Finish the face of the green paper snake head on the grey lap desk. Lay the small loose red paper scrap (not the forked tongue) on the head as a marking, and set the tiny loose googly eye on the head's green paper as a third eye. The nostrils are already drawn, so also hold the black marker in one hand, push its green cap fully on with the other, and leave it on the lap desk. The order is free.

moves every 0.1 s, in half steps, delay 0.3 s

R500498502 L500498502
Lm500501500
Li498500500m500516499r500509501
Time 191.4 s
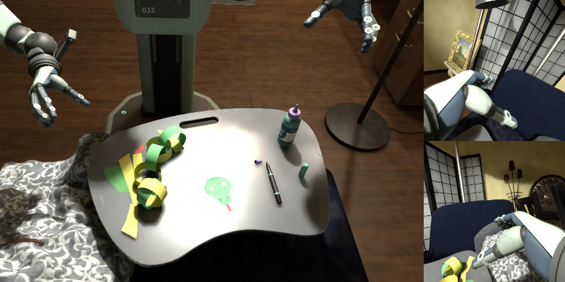C549 R438633382575539447462460417081t513490603i518589604m503590605r489590602e357598456 L559580382458533415411503545080t513510603i518411604m503411605r489410602e596582480

Li496500500m500537488r500536496
Li496500500m501547468r502554473
Li497500500m502536463r502544457
Lm501516473r502521462
Lm501504488r501504480
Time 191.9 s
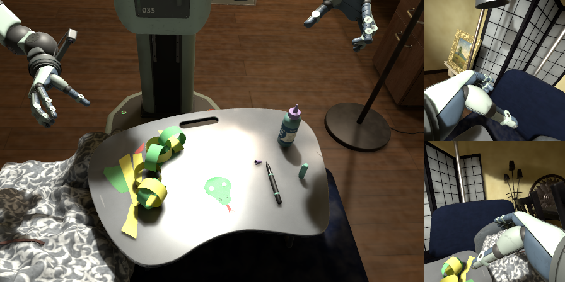C549 R438633382575539447462460417081t513490603i518589604m503590605r489590602e357598456 L559580382458533415411503545065t513510603i514411604m504455585r490457588e596582480

Lm500501494
L498500502m500500496r500499495
L493506504500504498500t500497501i500503501m500500497
L484518503503508495500t500493501i500507501
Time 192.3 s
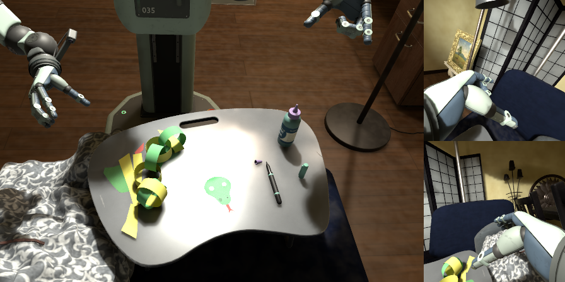C549 R438633382575539447462460417081t513490603i518589604m503590605r489590602e357598456 L559580382458533415411503545061t513511603i513411604m505463565r492467559e596582480

L472534504504514491500t500491499i500510498
L460550504507522486500t500489494i500510493
L450562507509528484500t500489489i500509489
L446568505511532483500t500489488i500509489
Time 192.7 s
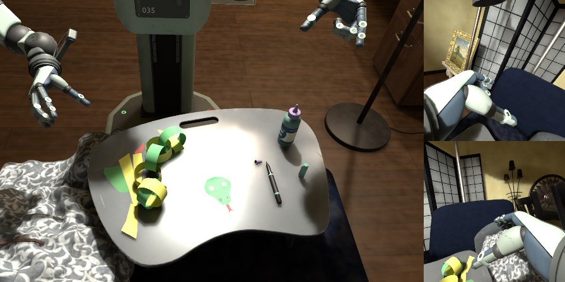C549 R438633382575539447462460417081t513490603i518589604m503590605r489590602e357598456 L556584382455536418414505550050t513504604i513419605m505463563r491466555e597583480

L444570506510532481500t500490491i500509493
L444568506510532481500t501490496i501510497
L442568506510532481500t501491498i501510499
L444568504510532481500t501495500i501505500
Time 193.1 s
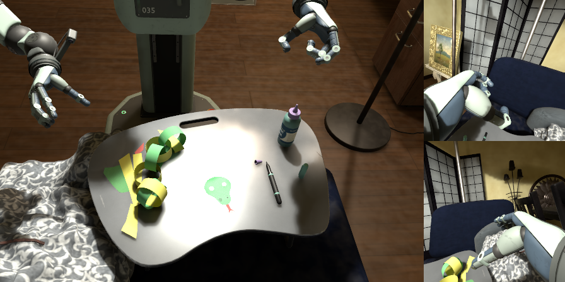C549 R438633382575539447462460417081t513490603i518589604m503590605r489590602e357598456 L545598383444548433427510568030t513490592i513432592m505463563r491466555e598588480

L444568504510534481500i500504500
L444566506510534481500
L444566506510532481500
L444566504510532481500t500498500
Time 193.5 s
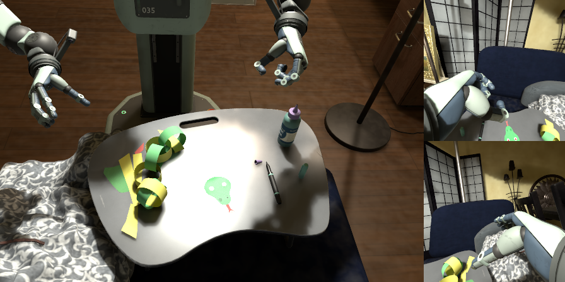C549 R438633382575539447462460417081t513490603i518589604m503590605r489590602e357598456 L532613384437560451447512584018t514482591i514440592m505463563r491466555e598589476

L444568504510532481500t500497498i501505498m500500499
L444568504510532481500t500500499i500500499m501500500e479502449
L442568504510532481500t500500499i500501500m501500500e476504444
L442570504510532481500t500500501i500498501m500500501e469498441
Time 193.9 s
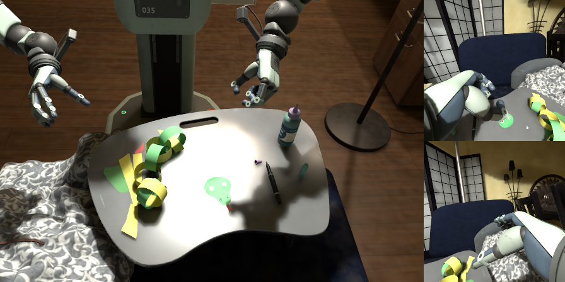C549 R438633382575539447462460417081t513490603i518589604m503590605r489590602e357598456 L520628386437572471470511595015t514480591i514443591m505463562r491466555e595588468

L442572504508532482500
L441574502508530480500i500499500
L449570499508526478500
L458564493505518476500
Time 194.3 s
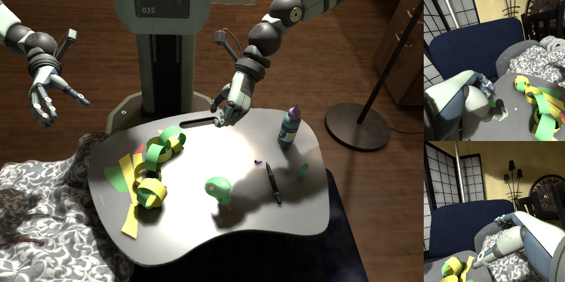C549 R438633382575539447462460417081t513490603i518589604m503590605r489590602e357598456 L508644387443582492494506600014t514480591i514443591m505463563r491466555e589588456

L470560484501510475500
L481556479496506472500
L489554476494502471500
L490552473491500469500
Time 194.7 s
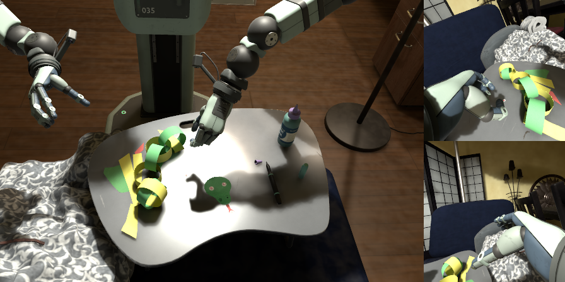C549 R438633382575539447462460417081t513490603i518589604m503590605r489590602e357598456 L499660385459591503510501600014t514480591i514442591m505463563r491466555e578587443

L493546475492500473500
L496534480493500479500e457512470
L500520490496498489500
hold
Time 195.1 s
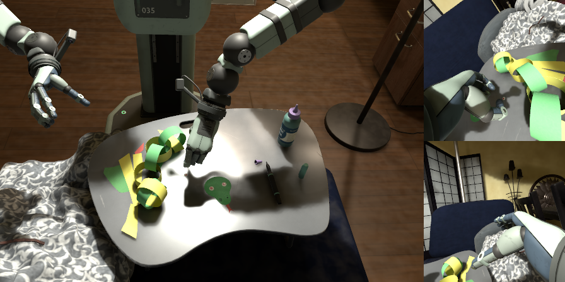C549 R438633381575539447462460417081t513490603i518589604m503590605r489590602e357598456 L498671379479598498511504599014t514480591i514442591m505463563r491466555e565587433

hold
hold
R500500502
hold
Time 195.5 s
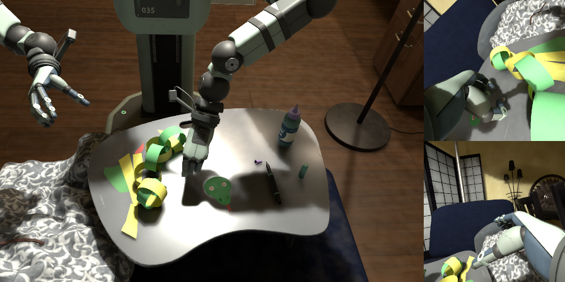C549 R438633382575539447462460417081t513490603i518589604m503590605r489590602e357598456 L498672378482598497511505599014t514480591i514442591m505463563r491466555e562589431

L500498502500500498500
L502498502
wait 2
L500500502t500499499
L500508502t500496499i500503500
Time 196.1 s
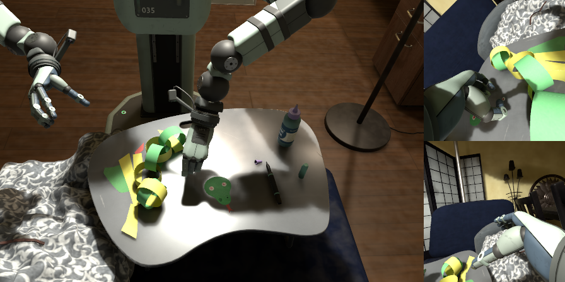C549 R438633382575539447462460417081t513490603i518589604m503590605r489590602e357598456 L498672378483598497511505599014t514480591i514442591m505463563r491466555e562588431

L498518500t500497499i500502499m500500499
L500524498t501491497i501508497m500500498r500500498
L500524498t500499500i500502500m500500499r500501500
L500522500t500498500i500503500
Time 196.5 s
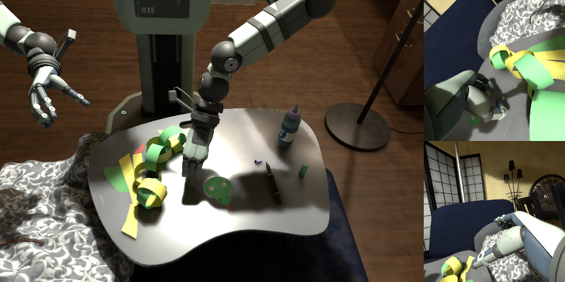C549 R438633382575539447462460417081t513490603i518589604m503590605r489590602e357598456 L498674378483598497511505599011t514477590i514444591m505463563r491466555e562590431

L500518502t501492497i502508497m500500499r500500499
Lt500501501i500499501m500500501r500500501
L500502502
Lr500500501
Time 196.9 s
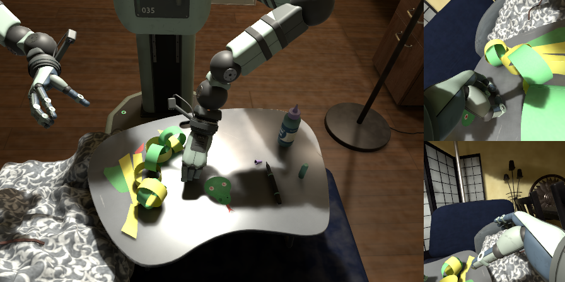C549 R438633382575539447462460417081t513490603i518589604m503590605r489590602e357598456 L497679378483598497511505599003t515472589i515449590m505463561r491467555e561592429

hold
L502500502
L502502502
L502504502
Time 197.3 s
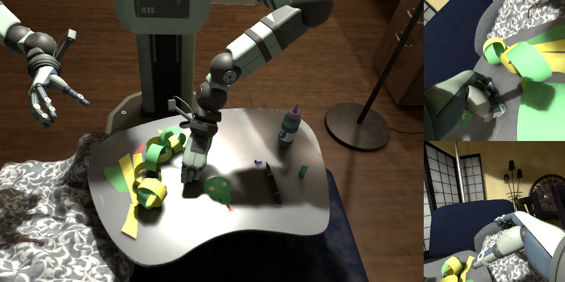C549 R438633382575539447462460417081t513490603i518589604m503590605r489590602e357598456 L497680378483598497511505599007t515475590i515446591m505463562r491466555e561593429

L500504502
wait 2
L502500502
L502496502t500501501
L502496500
L502496498
hold
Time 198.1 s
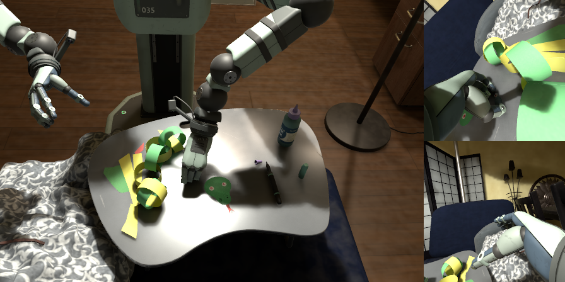C549 R438633381575539447462460417081t513490603i518589604m503590605r489590602e357598456 L497680378483598497511505599007t515475590i515446591m505463562r491466555e561593429

L502498500t500499500
L502502502
L502506502
hold
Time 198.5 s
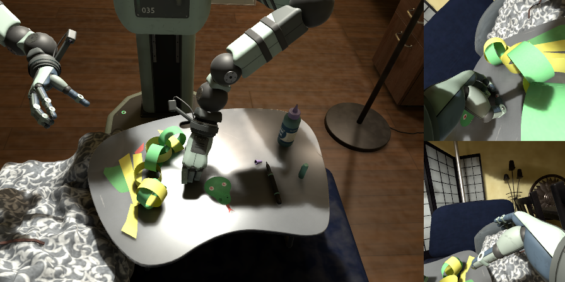C549 R438633382575539447462460417081t513490603i518589604m503590605r489590602e357598456 L498679377483598497511505599008t514475591i515446591m505463562r491466555e561593429

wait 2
Lt500498500i500503500
Lt500496500i500505500
hold
Li501505500
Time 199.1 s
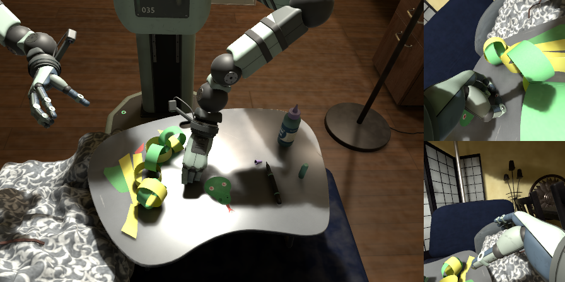C549 R438633382575539447462460417081t513490603i518589604m503590605r489590602e357598456 L498680377483598497511505599006t515474590i515447592m505463562r491466555e561593429

Li501505500
Lt500499501i501505500
Lt500498501i500505500
Lt500500501i500502500
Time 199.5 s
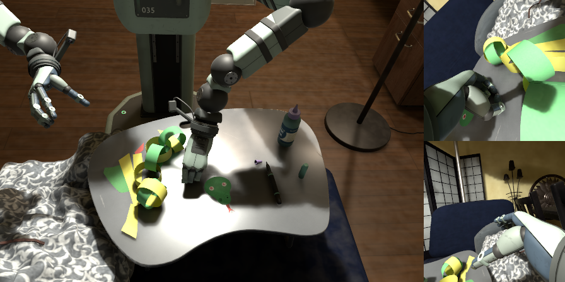C549 R438633382575539447462460417081t513490603i518589604m503590605r489590602e357598456 L498680377483598497511505599000t515471590i516453592m505463562r491466555e561593429

Li500501499m500500499r500500499
Lt500500499m500500498r500500498
Lt500498499i500503498
Lm500500498r500499498
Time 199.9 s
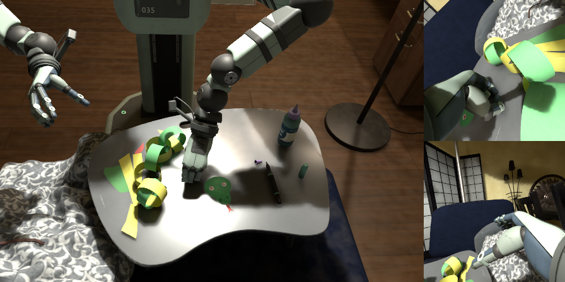C549 R438633382575539447462460417081t513490603i518589604m503590605r489590602e357598456 L498680377482598497511505599000t515471590i516455592m505463562r491466555e561593429

hold
hold
hold
hold
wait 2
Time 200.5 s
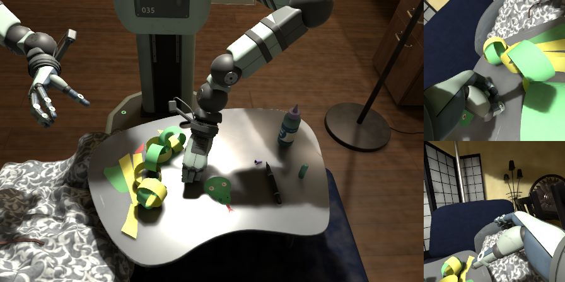C549 R438633382575539447462460417081t513490603i518589604m503590605r489590602e357598456 L498680377482598497511505599000t515471590i516455592m505463560r491465553e561593429

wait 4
L502500502
L502498502
L500496502
L500496502
L500494502
L500490502
L500486502
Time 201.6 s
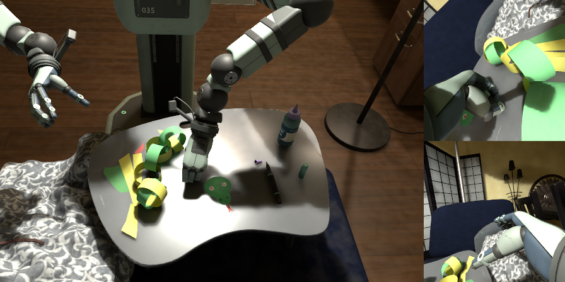C549 R438633382575539447462460417081t513490603i518589604m503590605r489590602e357598456 L498679377483598497511505599000t514471590i516455592m505463559r491465553e561593429

L500484502
L502482502
hold
L500494502
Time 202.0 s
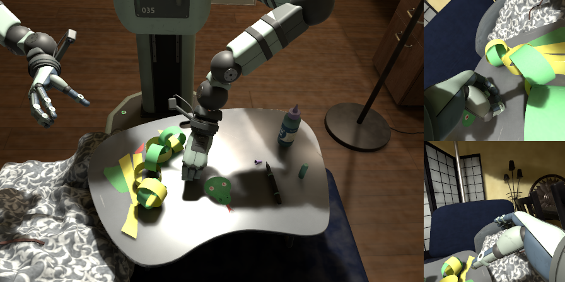C549 R438633382575539447462460417081t513490603i518589604m503590605r489590602e357598456 L498677377483598497510505599000t514471590i516455592m505463559r491465553e561591430

L500498502
hold
L504500501
L513498495
L526498486
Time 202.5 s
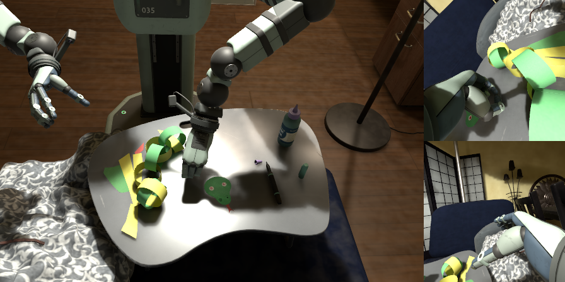C549 R438633382575539447462460417081t513490603i518589604m503590605r489590602e357598456 L498676377483598497511505599000t514471590i516455592m505463559r491465553e561590430

L537498480
L540500477
L544498476
L544498476e527512513
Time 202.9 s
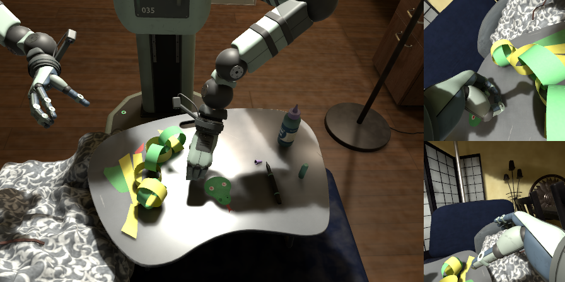C549 R438633382575539447462460417081t513490603i518589604m503590605r489590602e357598456 L502676375483598497511505599000t514471590i516455592m505463559r491465553e564590432

L544498476i500502499
L544498476
L541500479
L535502480
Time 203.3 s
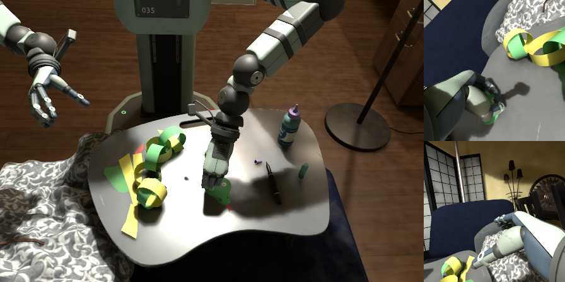C549 R438633382575539447462460417081t513490603i518589604m503590605r489590602e357598456 L511676369483598497510505599000t514471590i516455592m505463559r491465553e569592434

L522506487
L511512496
L504514499
L500514502
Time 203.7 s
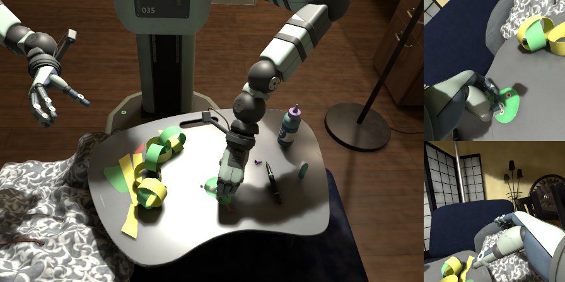C549 R438633382575539447462460417081t513490603i518589604m503590605r489590602e357598456 L518677365483598497511505599000t514471590i516455592m505463559r491465553e572593436

L500508502
hold
hold
hold
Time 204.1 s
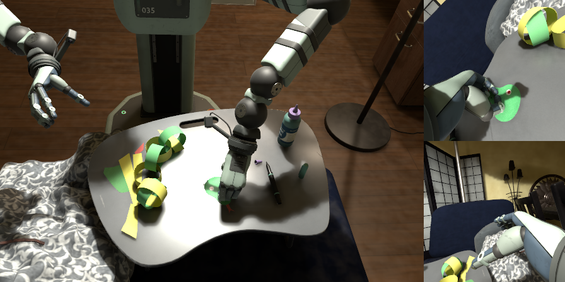C549 R438633382575539447462460417081t513490603i518589604m503590605r489590602e357598456 L519679365483598497510505599000t514471590i516455592m505463559r491465553e571595435

Lt500499500i500501500
Lt499500500i500501500
Lt500501500i500499500
hold
Lt501502500i500497500
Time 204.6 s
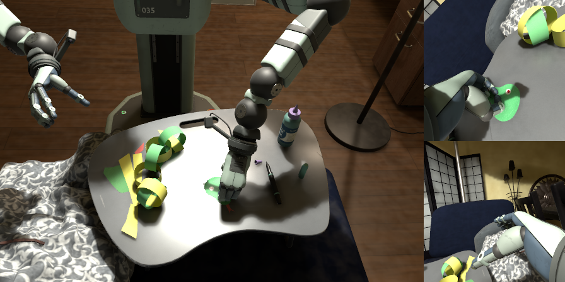C549 R438633382575539447462460417081t513490603i518589604m503590605r489590602e357598456 L519679365483598497510505599000t514471590i516455592m505463559r491465553e571595435

Lt500505500i499492500m500500502r500500502
L500500502t500503500r500501502
Lt500501500r500501502
Lm500500501
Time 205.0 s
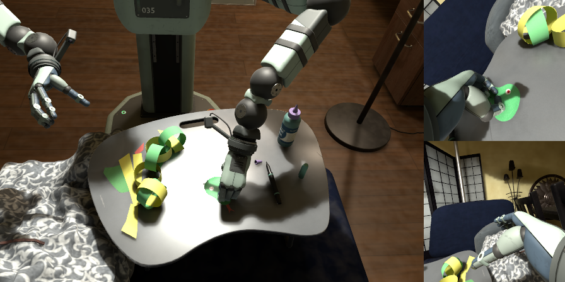C549 R438633382575539447462460417081t513490603i518589604m503590605r489590602e357598456 L519679365483598497510505599003t515473590i516452592m505463560r491465553e571595435

hold
hold
hold
hold
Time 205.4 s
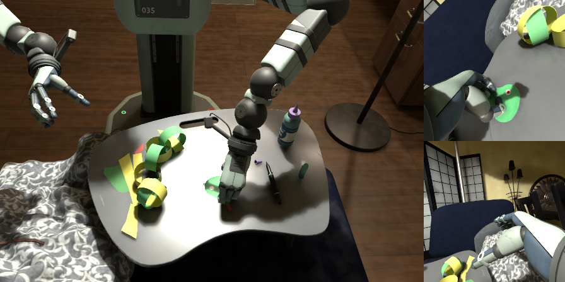C549 R438633382575539447462460417081t513490603i518589604m503590605r489590602e357598456 L519679365483598497510505599007t515474590i515447592m505464562r491466555e571595435

hold
Lr500500501
Lm500500501
hold
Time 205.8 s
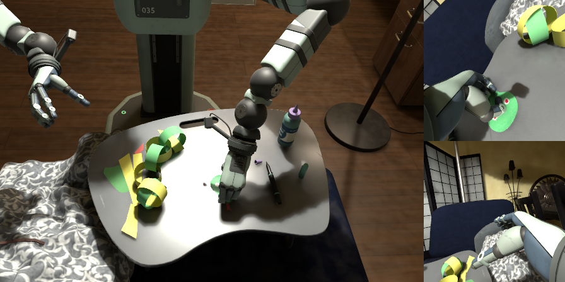C549 R438633382575539447462460417081t513490603i518589604m503590605r489590602e357598456 L519679365483598497511505599007t515474590i515447592m505464562r491466555e571595435

Ri499500500m500492500r500497501
Ri497500500m500471494r500480499
Ri496500500m501453476r501451484
Ri496500500m502458464r502449462
Rm502477467r502467457
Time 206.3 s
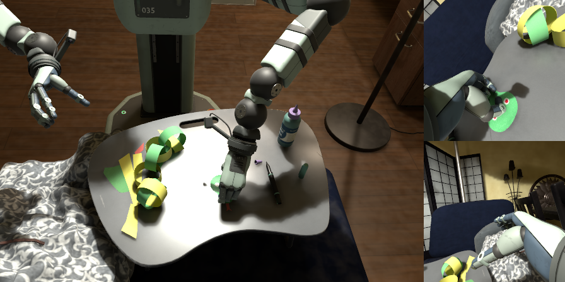C549 R438633382575539447462460417081t513490603i517589604m503585605r489588603e357598456 L519679365483598497511505599007t515474590i515447592m505464563r491466556e571595435

hold
Rm500498493r500500487
Rm500499495r500501495
R503500503500500502500t500502501i500497501 L500496502
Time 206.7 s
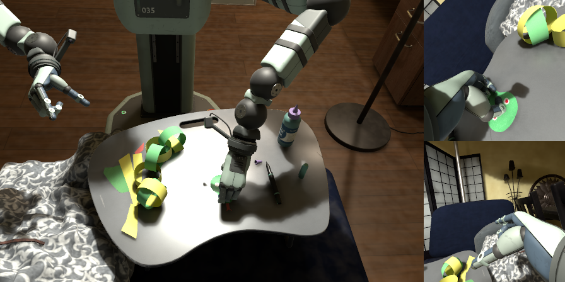C549 R438633382575539447462460417061t513490603i513588604m505538569r491533564e357598456 L519679365483598497510505599007t515474590i515447592m505464563r491466556e571595435

R507502505503500505500t500505501i500495501 L500488502
R512506508508500510500i500495501 L500478502
R519510512514500517500t500505501i500496499 L502468502
R524514515518500525500 L504458501
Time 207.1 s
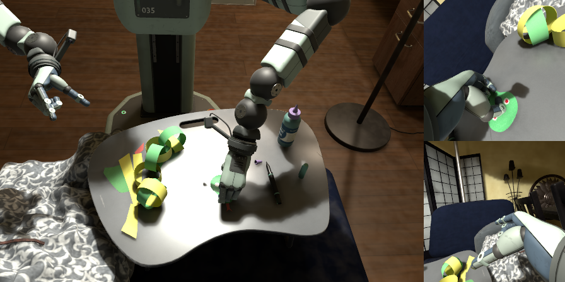C549 R438633382575540447462460417058t513490603i513586605m505536563r491534556e357597456 L519679365483598497510505599007t515474590i515447592m505464563r491466556e571594435

R528518516520500528500 L507444503500502502500
R528520516521502530500i500498494 L517432503501504504500t500503500i500498499
R528520518521502532500t500502499i500496494 L535428503504508507500t499506501i499494499
R528520516521502532500i500496494 L559432506506512511500t499506501e546490545
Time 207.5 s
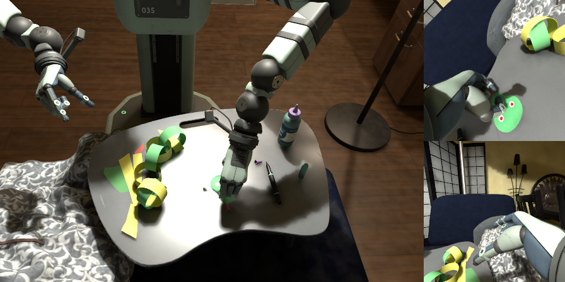C549 R442637384569555452467464412050t513495605i513579605m505536562r491534556e363584453 L519672365483598497511505599007t515474590i515447592m505464563r491466556e573590438

R528520515523502530500t500502497i500496494e668378482 L581436507508520519500t499504500
R528520515525502529500t500504494i500496494 L595440504509524523500
R526522515525502529500t500504494i500496494 L599442505511526524500
R526522515523502532500t500504494i500496496 L595442506511528524500
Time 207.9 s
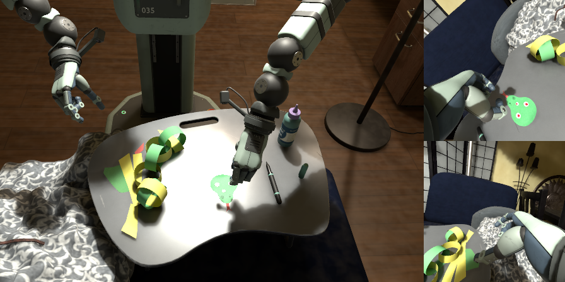C549 R447642387553575462474472408045t513498604i513575598m505536562r491534556e391556448 L527658366476597501517503598015t514480591i514441591m505464563r491466556e581587447

R526524515523502532500t500504494i500495498 L595444506511528524500
R528524515523502530500t499505494i500495499 L593446507511526522500
R528524515523502530500t499504495i500495500 L583450507510524520500
R528524515523502530500t500504496i501495500 L569456506510520516500
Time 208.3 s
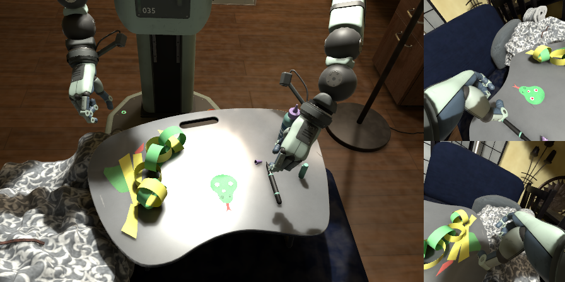C549 R452646391534591475478482404037t513504597i513569592m505536562r491534556e420546450 L548646367461591514535500594016t513481591i514441591m505464563r491466556e586588452

R528528515522500528500t501505498i501495500 L550466506507514513500
R528534515520500526500t501505499i501495500e553524479 L532476505506510509500
R527542511514500519500i500495500e536534460 L515488505
R524548507509500512500t500505499i500495500e524540450
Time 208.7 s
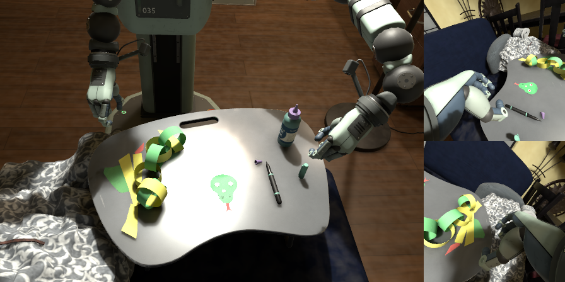C549 R458651394513599490479493403028t513509591i514563591m505536562r491534556e437547452 L565636368452584527549500587016t513481591i514441591m505464563r491466556e581589445

R519550504505500505500t500504500i500495500e520544451
R517550503502500502500t501504500i501495500e521544457
R516550501t501504500i501495500e517546455
R516548499t501505500i501495500e510550453
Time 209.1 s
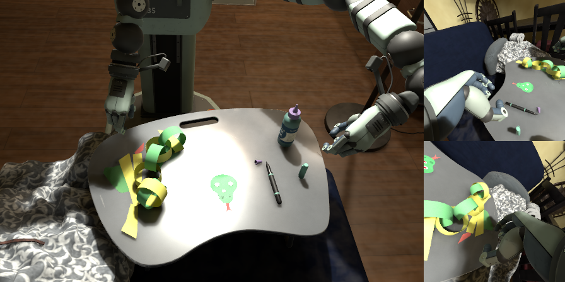C549 R464662396500600500479500402018t513516590i514556591m505536562r491534556e444555443 L568634368451581530552500585016t513481591i514441591m505464563r491466556e579590443

R514542499t500505500i500495500e503548454
R510534500t500505500i500495500e498540464
R504518501t500504500i500495500e498524480
Rt501504500i501495500
